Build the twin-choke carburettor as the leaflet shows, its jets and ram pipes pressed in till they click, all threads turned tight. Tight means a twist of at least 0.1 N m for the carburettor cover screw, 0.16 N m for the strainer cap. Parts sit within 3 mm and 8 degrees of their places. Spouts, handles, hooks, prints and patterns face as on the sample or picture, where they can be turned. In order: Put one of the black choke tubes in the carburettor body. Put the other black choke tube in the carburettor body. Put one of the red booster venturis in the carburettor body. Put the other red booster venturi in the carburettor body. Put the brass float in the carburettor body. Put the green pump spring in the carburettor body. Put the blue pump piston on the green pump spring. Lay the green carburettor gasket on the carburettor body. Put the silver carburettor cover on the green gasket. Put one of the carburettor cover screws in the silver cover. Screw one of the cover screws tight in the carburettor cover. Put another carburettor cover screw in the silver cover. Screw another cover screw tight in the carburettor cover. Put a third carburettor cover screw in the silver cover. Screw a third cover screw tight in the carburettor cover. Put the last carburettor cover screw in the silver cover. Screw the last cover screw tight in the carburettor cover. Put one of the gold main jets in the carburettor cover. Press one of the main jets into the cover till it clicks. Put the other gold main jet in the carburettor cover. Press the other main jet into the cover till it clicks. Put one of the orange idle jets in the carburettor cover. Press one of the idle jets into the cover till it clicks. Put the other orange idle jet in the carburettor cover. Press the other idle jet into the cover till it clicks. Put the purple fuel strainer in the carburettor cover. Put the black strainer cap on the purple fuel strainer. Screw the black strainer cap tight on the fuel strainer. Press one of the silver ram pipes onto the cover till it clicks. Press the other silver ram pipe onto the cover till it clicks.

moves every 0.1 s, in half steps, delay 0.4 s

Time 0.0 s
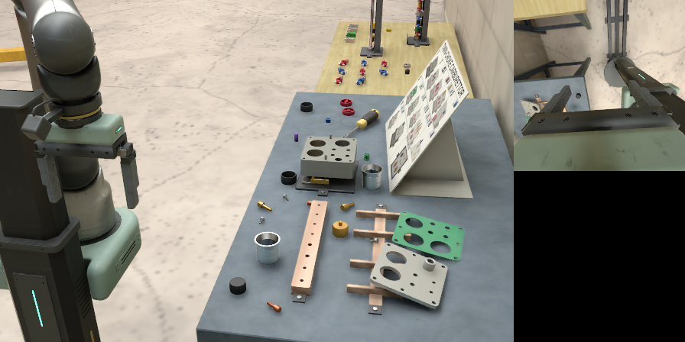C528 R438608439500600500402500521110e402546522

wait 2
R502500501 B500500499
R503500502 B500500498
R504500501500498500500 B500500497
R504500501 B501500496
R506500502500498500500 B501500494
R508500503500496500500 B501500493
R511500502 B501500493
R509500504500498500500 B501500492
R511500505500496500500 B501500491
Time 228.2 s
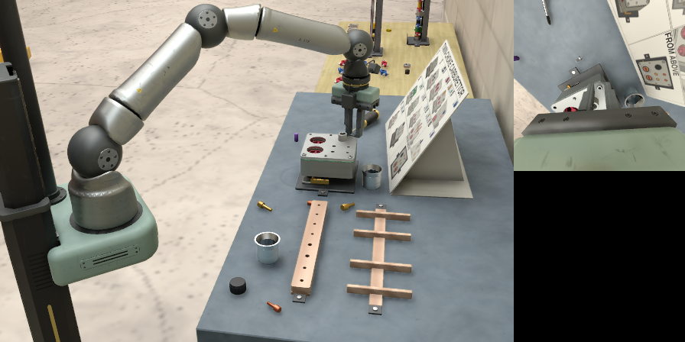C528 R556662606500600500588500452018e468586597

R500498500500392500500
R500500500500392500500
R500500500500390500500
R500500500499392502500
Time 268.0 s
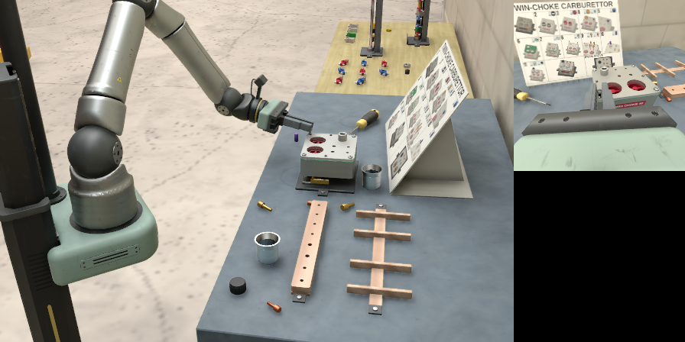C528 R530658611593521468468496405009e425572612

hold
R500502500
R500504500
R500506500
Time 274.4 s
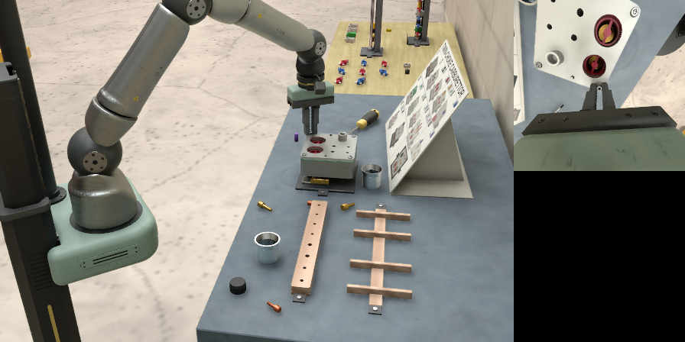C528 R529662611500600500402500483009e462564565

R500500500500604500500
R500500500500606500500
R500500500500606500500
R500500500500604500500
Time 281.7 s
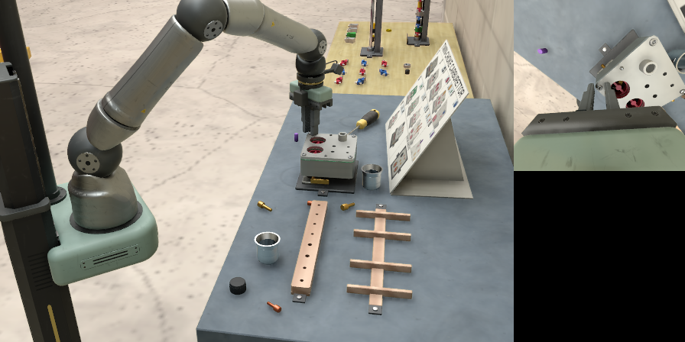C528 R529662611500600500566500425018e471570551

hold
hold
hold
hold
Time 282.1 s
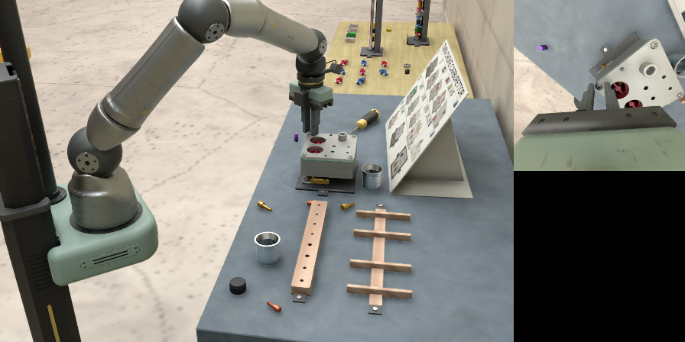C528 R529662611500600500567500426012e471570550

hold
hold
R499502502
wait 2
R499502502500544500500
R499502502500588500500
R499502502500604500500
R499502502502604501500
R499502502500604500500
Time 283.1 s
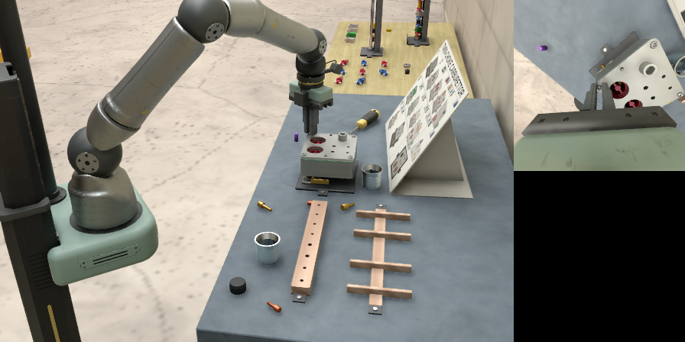C528 R529662611500600500567500426009e471570550

R499502502500606500500
R499502502500606500500
R499502502500606500500
R499502502500604500500
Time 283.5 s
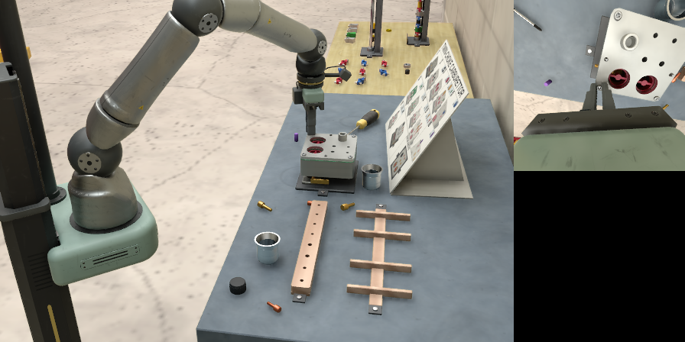C528 R529662611500600500501500400009e468567555

R499502502500604500500
R499502502500604500500
R499502502500604500500
R499502502500604500500
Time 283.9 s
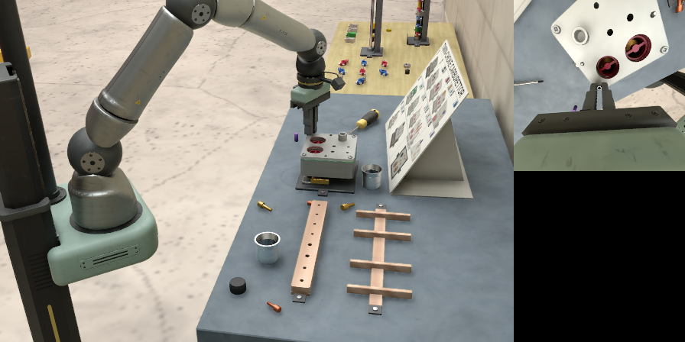C528 R529662611500600500428500430009e464565561

R501502503502606501500
R501502503502606501500
R501502503500604500500
R501502503500604500500
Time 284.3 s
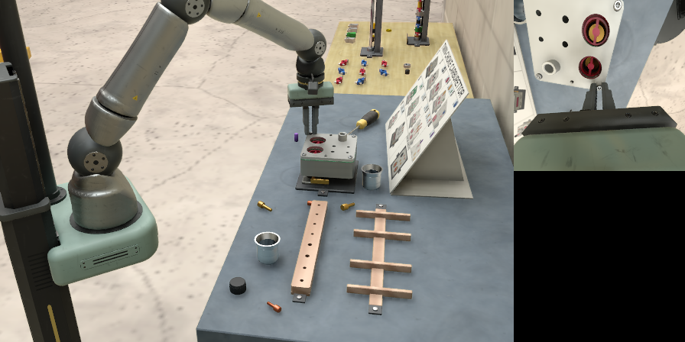C528 R529662611500600500400500502009e461564566

R501502503500604500500
R501502503500604500500
R501502503500606500500
R502502501500606500500
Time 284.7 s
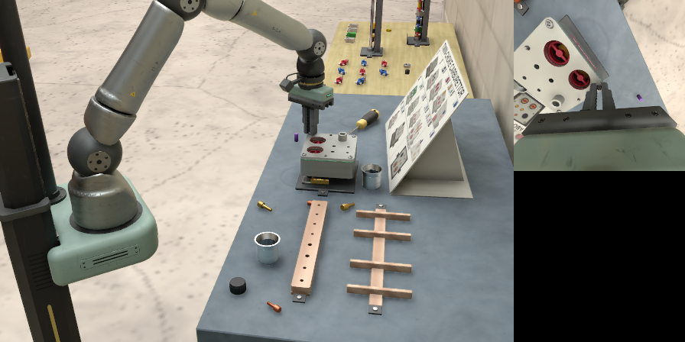C528 R529662611500600500432500573009e458563571

R502502501500604500500
R502502501500604500500
R500502500500604500500
R500502500500604500500
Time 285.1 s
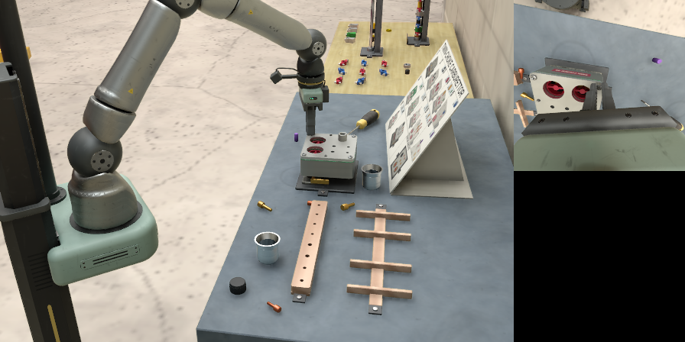C528 R529662611500600500506500600009e456563576

R500502500500604500500
R500502500500604500500
R500502500500606500500
R500500500500606500500
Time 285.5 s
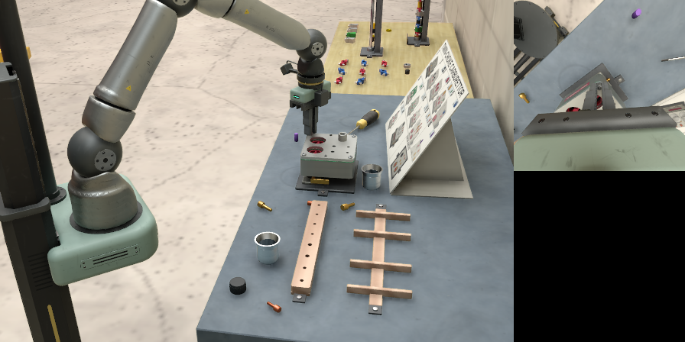C528 R529662611500600500575500566009e453564581

R500500500500604500500
R500500500499604502500
R499500502499602502500
R499500502498592499500
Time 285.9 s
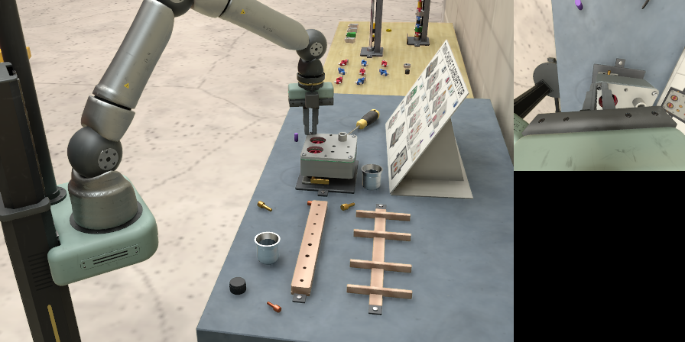C528 R529662611500600501600500491009e451565586

R499502502498580499500
R499502502500566500500e486518539
R499500502500536500500
R499500502500510500500
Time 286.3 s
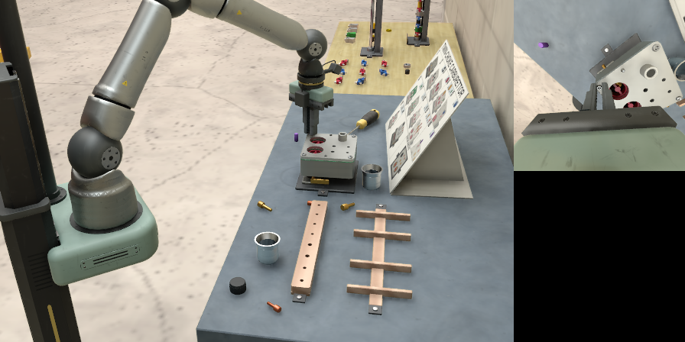C528 R529662611500600501564501423009e448567592

hold
hold
R499500502500498500510
R499500502500498500509
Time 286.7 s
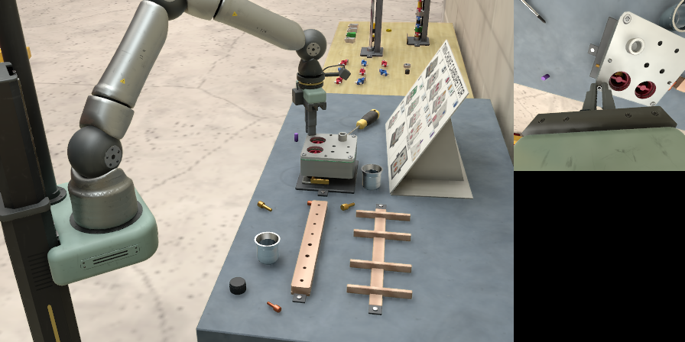C528 R529662611500600500521500402009e446570599

hold
hold
R501500498500486500500
R500500500500446500500
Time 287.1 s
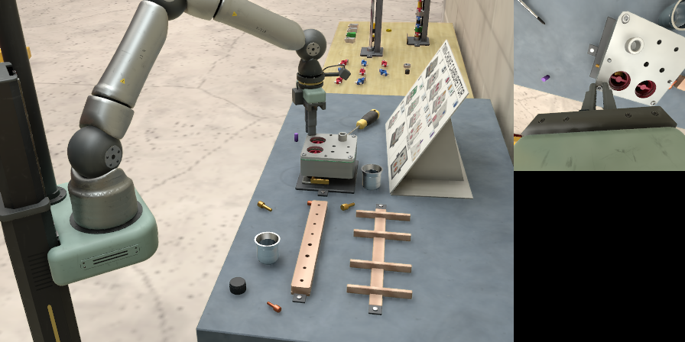C528 R529662611500600500521500402018e446570599

R500500500500408500500
R501500498500394500500
R500500500500392500500
R500500500500392500500
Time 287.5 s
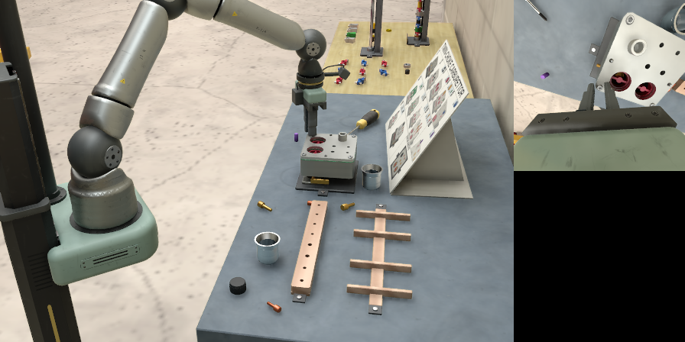C528 R529662611500600500531500405018e446569598

R500500500500390500500
R500500500500392500500
R500500500500392500500
R500500500500392500500
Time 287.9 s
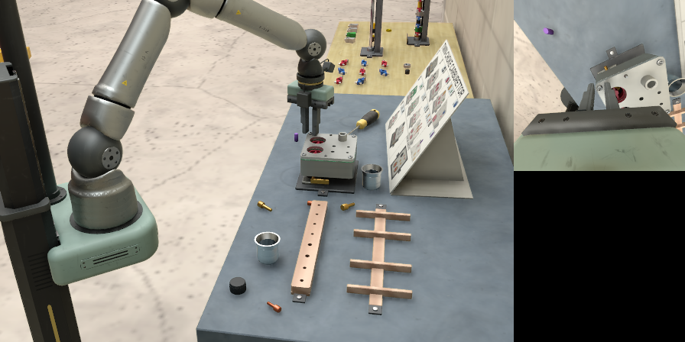C528 R529662611500600500590500456018e448567592

R501500498500392500500
R501500498500392500500
R500500500499392502500
R500500500499392502500
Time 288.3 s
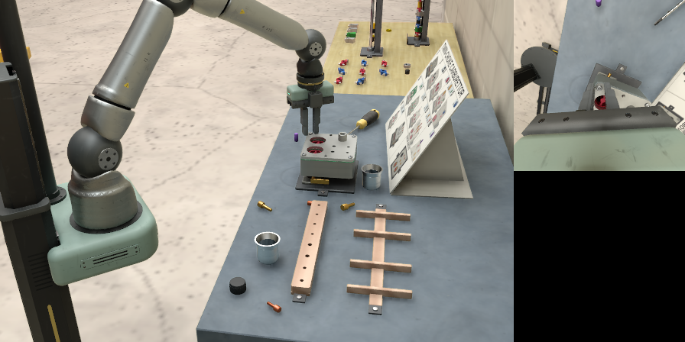C528 R529663611500600500593500537018e451565586

R500500500500392500500
R500500500500392500500
R500500500500392500500
R500500500500392500500
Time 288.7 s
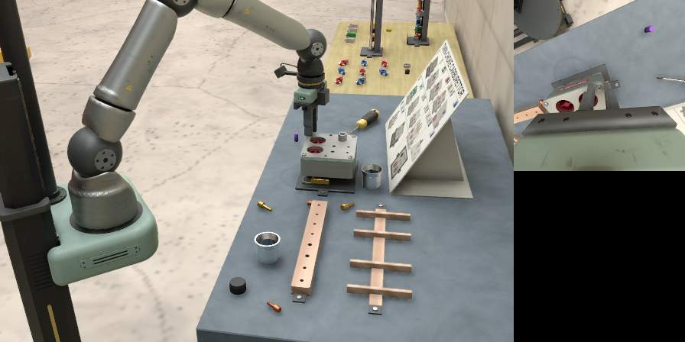C528 R529662611500600500545500589018e454564581

R500500500500392500500
R500500500500392500500
R500500500500392500500
R498500499500390500500
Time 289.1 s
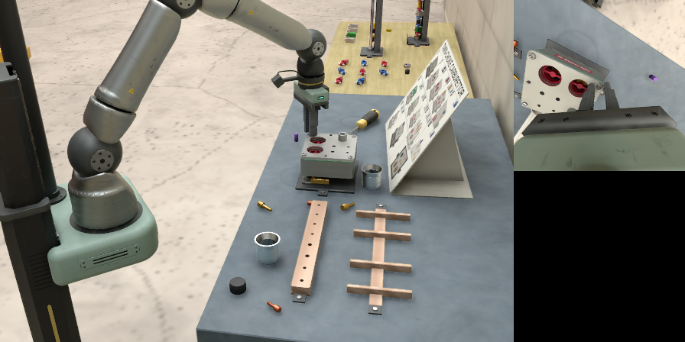C528 R529662611500600500455500589018e456563575

R500500500500390500500
R500500500500392500500
R500502500500392500500
R500502500500392500500
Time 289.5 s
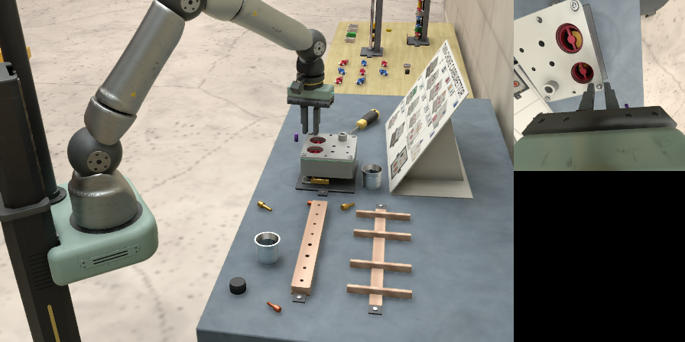C528 R529662611501600500404500527018e459563570

R500500500500392500500
R500498500500392500500
R500500500500392500500
R500502500500392500500
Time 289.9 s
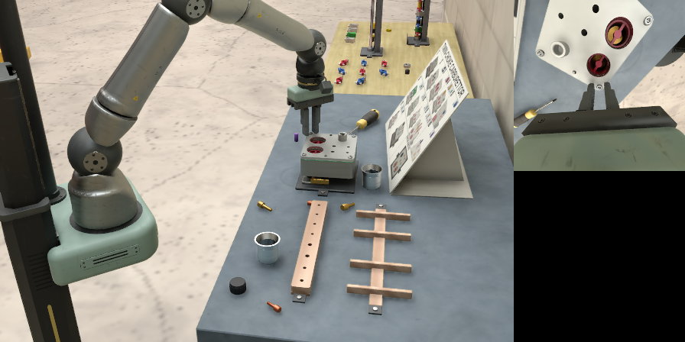C528 R529663611500600500415500447018e462564565

R500500500500392500500
R500500500500392500500e513508480
R500500500500400500500
R499500502500424500500e520516470
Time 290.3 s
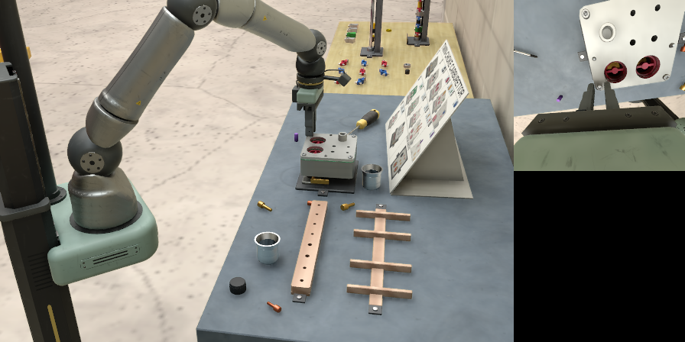C528 R529662611500600500482500402018e465566559

R500500500500454500500e524518465
R501500498500478500500
hold
hold
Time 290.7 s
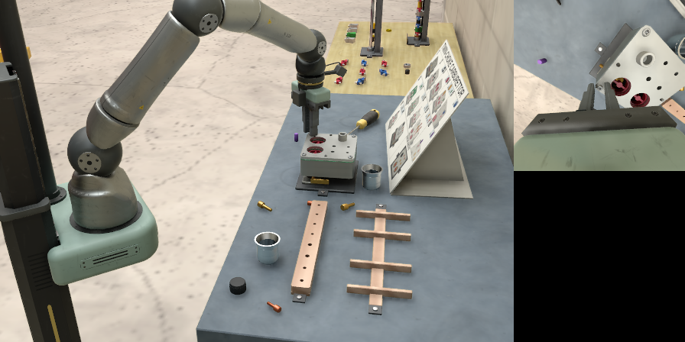C528 R529662611500600500556500417018e468568555

R500500500500502500482
R500500500
hold
hold
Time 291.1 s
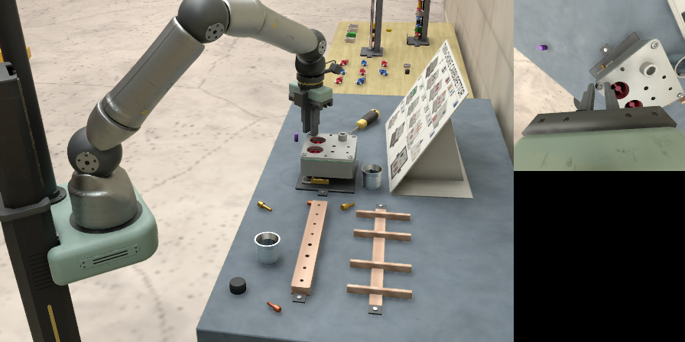C528 R529662611500600500568500426018e471570550

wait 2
R499502502500544500500
R499502502500588500500
R499502502500602500500
R499502502500606500500
R499500502500606500500
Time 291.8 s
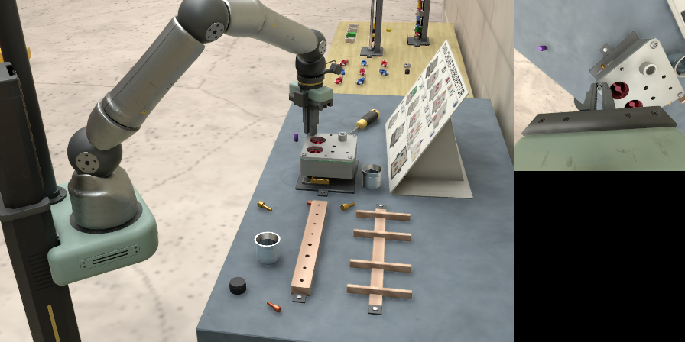C528 R529662611500600500567500426009e471570550

R499500502502604501500
R499500502502604501500
R499500502500606500500
R499500502500606500500
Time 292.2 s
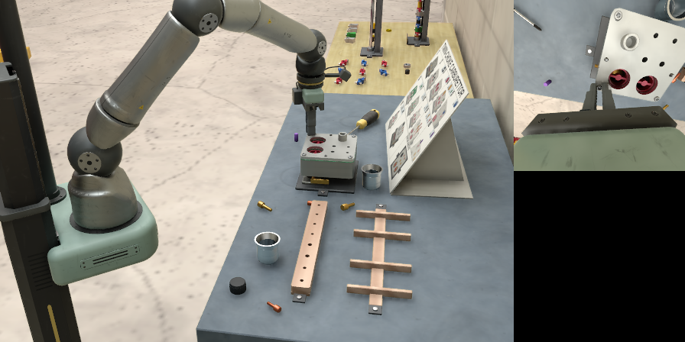C528 R529662611500600500501500400009e468567556

R499500502500604500500
R499500502500604500500
R499500502500604500500
R499500502500604500500
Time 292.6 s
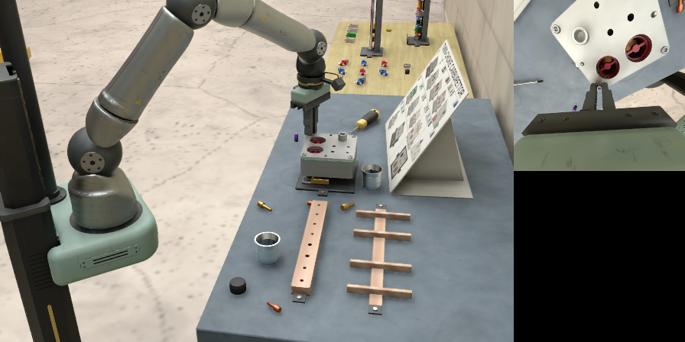C528 R529662611500600500429500430009e464565561

R501500503500604500500
R501500503500604500500
R501500503500604500500
R501500503500606500500
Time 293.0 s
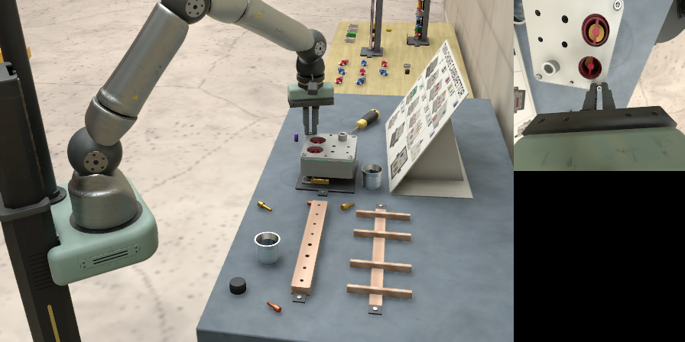C528 R529662611500600500400500502009e461564566

R501500503500606500500
R501500503500604500500
R501500503501604498500
R502500501501604498500
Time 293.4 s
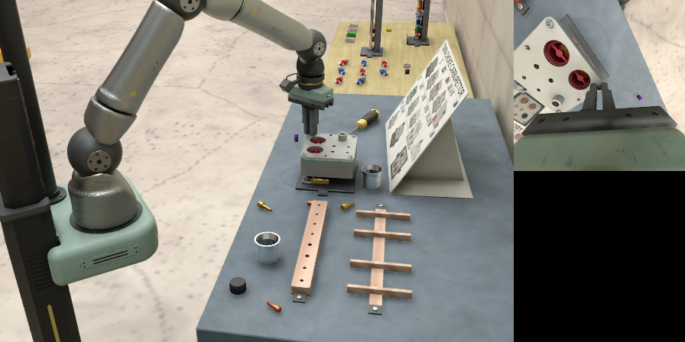C528 R529662611500600500432500573009e458563571

R502500501500604500500
R502500501500604500500
R502500501500604500500
R500500500500606500500
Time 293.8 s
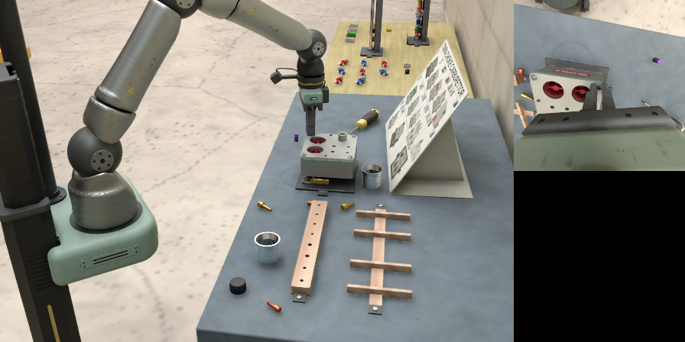C528 R529662611500600500506500600009e456563576

R500500500500606500500
R500500500500604500500
R500500500500604500500
R500500500500604500500
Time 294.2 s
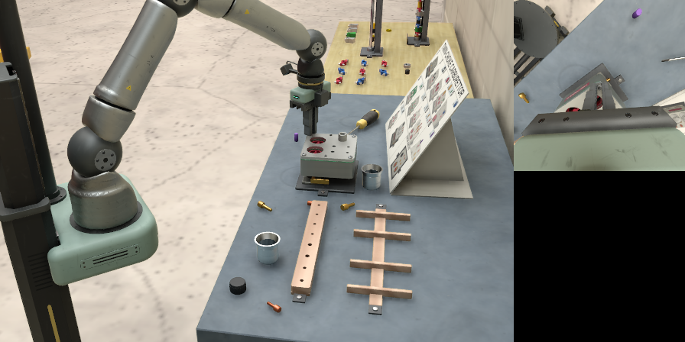C528 R529662611500600500575500566009e453564581

R500500500498604499500
R500500500498606499500
R499500502500604500500
R499500502500592500500
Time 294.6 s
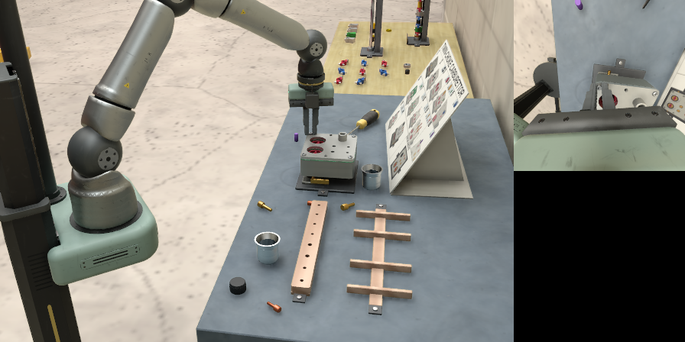C528 R529663611500600500600500492009e451565587

R500500500500582500500
R499500502500566500500e484518538
R499500502500534500500
hold
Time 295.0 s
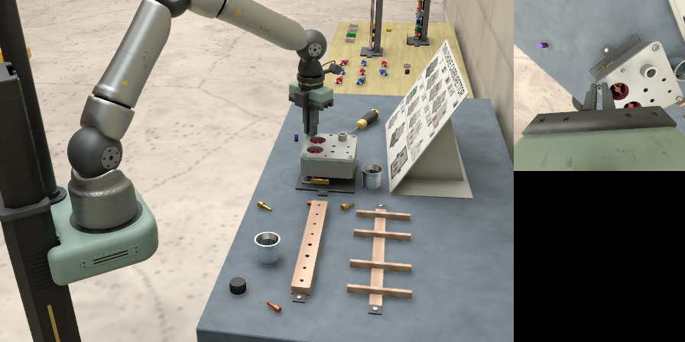C528 R529663611500600500563500423009e448567593

R499500502500500500500
hold
R499500502500498500510
R499500502500498500509
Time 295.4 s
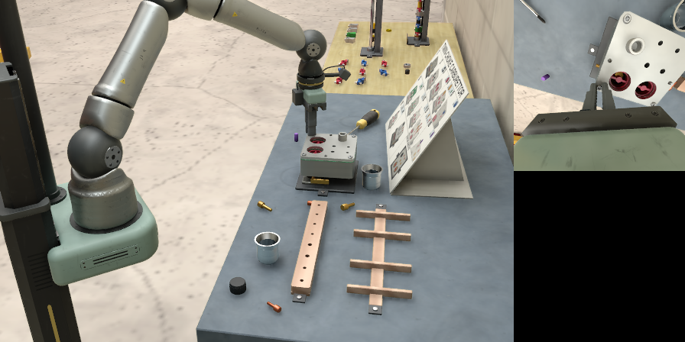C528 R529663611500600500521500402009e446570599

R500500500
hold
R501500498500482500500
R500500500500440500500
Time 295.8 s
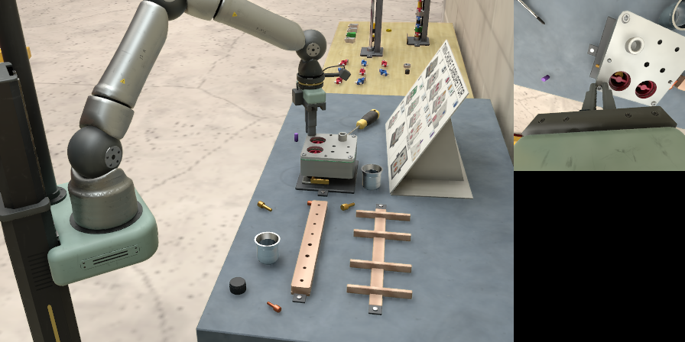C528 R529662611500600500521500402019e446570599

R500500500500406500500
R500500500500394500500
R500500500500392500500
R500498500500392500500
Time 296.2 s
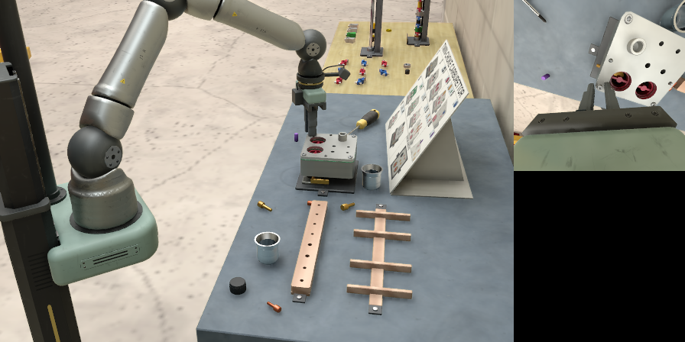C528 R529663611500600500527500404018e446569598

R501500498500392500500
R501500498500392500500
R500500500500392500500
R498500499500392500500
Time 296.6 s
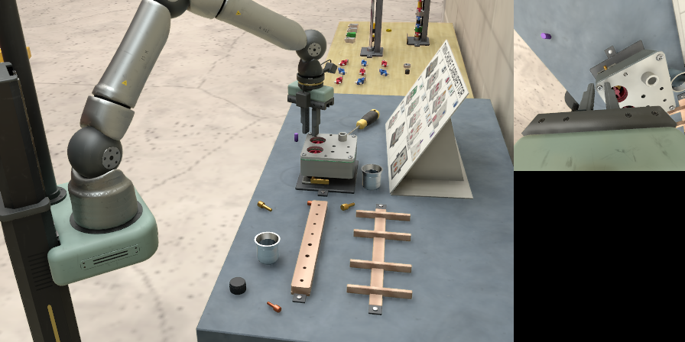C528 R529663611500600500586500449018e448567592

R500500500500390500500
R500500500500390500500
R500500500500392500500
R500500500500392500500
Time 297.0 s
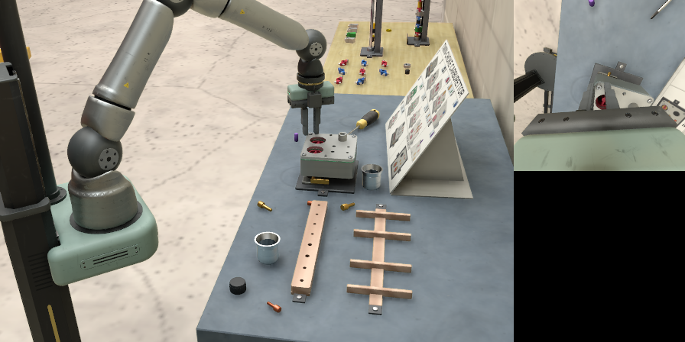C528 R529662611500600500596500529018e451565586

R500502500500392500500
R500502500500392500500
R500500500500392500500
R500498500500392500500
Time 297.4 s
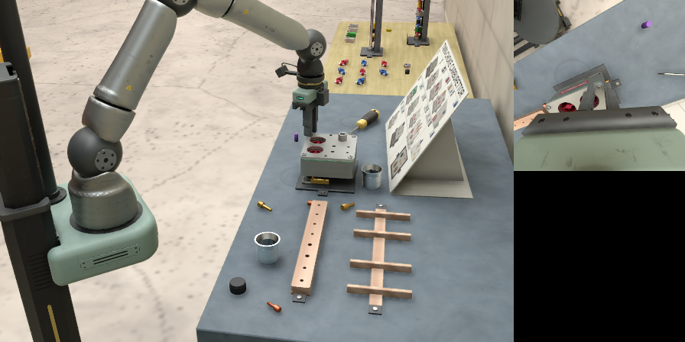C528 R529662611500600500543500590018e454564580

R500500500500392500500
R500500500500392500500
R500500500500392500500
R500500500500392500500
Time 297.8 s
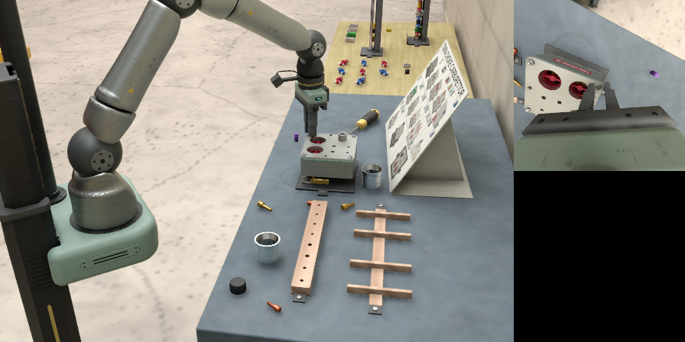C528 R529663611500600500462500593018e456563575

R500500500500392500500
R500500500500390500500
R500502500500392500500
R500502500500392500500
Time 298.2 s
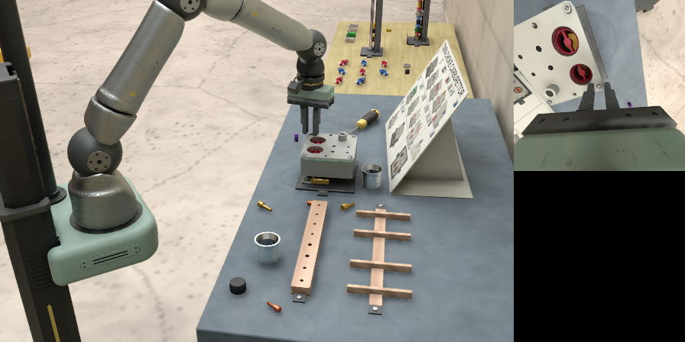C528 R529663611500600500406500535018e459564570

R500500500501392498500
R500498500501392498500
R500500500500392500500
R500502500500392500500
